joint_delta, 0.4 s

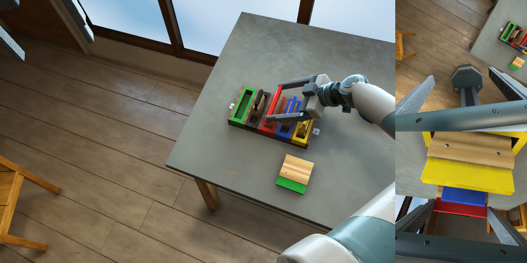R joints 44 67 -73 71 146 -42 -94, 631 -477 919, 47 63 -62, -80 60 0, 120. L joints 131 11 -111 78 -49 89 -121, 600 10 1411, 0 0 -100, 0 -100 0, 128. Torso joints 873. Camera 112 -230 1837, 47 3 -88, -21 -97 -14

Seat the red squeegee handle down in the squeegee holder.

R490492506488504498489480
